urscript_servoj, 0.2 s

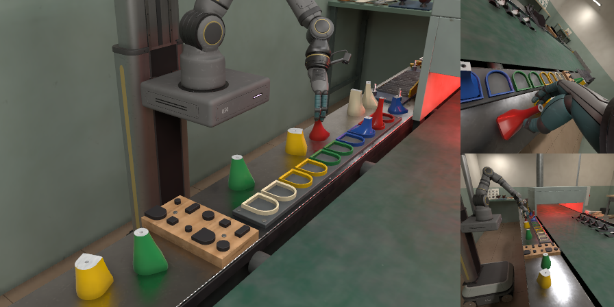R joints -77 31 -60 125 -18 34 97, 426 36 830, 0 -1 -100, 49 -87 0, 33, tips 12 17 105, 20 62 105, 6 62 105. Torso joints 482. Base. Camera 959 -1006 1277, -56 70 -44, 78 62 0
servoj([-1.3359, 0.5465, -1.0442, 2.1833, -0.3202, 0.5942, 1.6973])
rq_move(152)
set_thumb([0.012, 0.017, 0.105])
set_index([0.020, 0.062, 0.105])
set_middle([0.006, 0.062, 0.105])
set_torso([0.482])
set_base([0.000, 0.000, 0.0000])

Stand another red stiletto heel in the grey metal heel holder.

servoj([-1.2981, 0.5976, -1.0003, 2.1886, -0.2943, 0.5426, 1.7073])
rq_move(166)
set_thumb([0.012, 0.021, 0.105])
set_index([0.020, 0.060, 0.105])
set_middle([0.006, 0.059, 0.105])
set_base([0.000, 0.000, 0.0001])
